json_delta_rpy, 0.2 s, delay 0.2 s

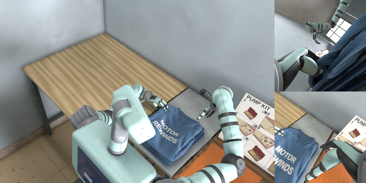R 559 -58 243, -43 25 -86, 89 -2 -45, 81, tips 13 -11 103, 18 89 104, 3 90 106. L 570 186 73, 16 -75 -64, -13 63 -77, 3, tips 13 -32 103, 17 -48 105, 3 -49 104. Base. Camera -264 -387 1174, 52 50 -69, 73 -69 5

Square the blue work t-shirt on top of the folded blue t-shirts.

{"left": {"position": {"x": 3.4, "y": -0.1, "z": 0.2}, "grip": 0.00}}
